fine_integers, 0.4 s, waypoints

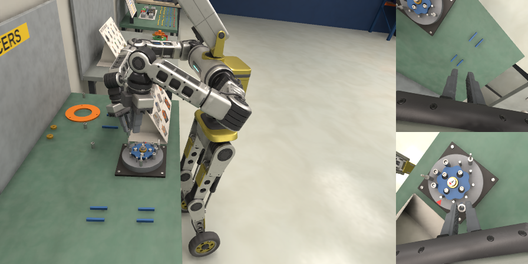R 426 103 155, -22 27 -94, 79 61 -1, 15. L 431 383 352, 12 3 -99, -24 97 0, 18. Base. Camera 511 1076 824, -32 -76 -56, -94 31 12
42599,10345,15487,-12397,-25261,-2100,1450,43057,38345,35191,-3631,29992,243,1788,0,0,0

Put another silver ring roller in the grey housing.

42158,12077,10876,-12845,-25059,-2180,14,43078,38307,35192,-3629,29993,237,1788,-11,-7,1
